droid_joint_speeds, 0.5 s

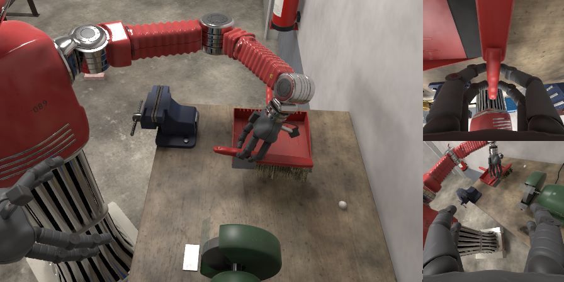R joints 86 28 -43 89 116 -90 80, 486 -20 374, -16 79 -60, 95 -4 -31, 126, tips 18 -74 147, 18 74 147, -18 74 147, -18 -74 147. L joints 79 72 -72 86 -70 101 -30, 441 438 103, -21 -37 -90, 70 -70 12, 15, tips 18 15 145, 18 -16 146, -18 -16 146, -18 15 146. Torso joints 448. Camera 842 -54 858, -49 45 -75, 66 75 1

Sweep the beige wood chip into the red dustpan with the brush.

[0.00, 0.00, 0.00, 0.00, 0.00, 0.00, 0.00, 0.00, 0.000, 0.000, 0.000, 0.000, 0.000, 0.000, 0.000, 0.000, 0.000, 0.000, 0.000, 0.000, -0.17, 0.12, -0.02, 0.08, 0.04, -0.27, -0.14, 1.00, 0.000, 0.000, 0.000, 0.000, 0.000, 0.000, 0.000, 0.000, 0.000, 0.000, 0.000, 0.000, 0.000]
